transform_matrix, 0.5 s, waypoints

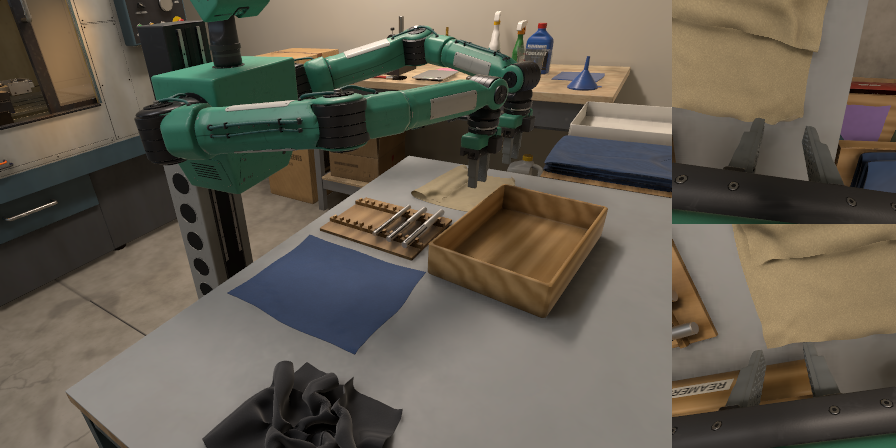R 663 143 80, 1 -1 -100, 24 97 -1, 39. L 708 332 80, 1 0 -100, 24 97 0, 40. Base. Camera 858 -877 514, -45 76 -48, 87 48 -6
right matrix: -0.970 0.242 0.006 0.663 0.242 0.970 -0.013 0.143 -0.009 -0.011 -1.000 0.080; gripper: 0.039
left matrix: -0.970 0.241 0.007 0.708 0.241 0.971 -0.001 0.332 -0.007 0.001 -1.000 0.080; gripper: 0.040
base: 0.000 0.000 0.000

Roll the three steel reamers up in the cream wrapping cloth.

right matrix: -0.970 0.243 0.006 0.678 0.243 0.970 -0.013 0.137 -0.009 -0.011 -1.000 0.027
left matrix: -0.971 0.241 0.008 0.723 0.241 0.971 -0.001 0.323 -0.008 0.001 -1.000 0.027
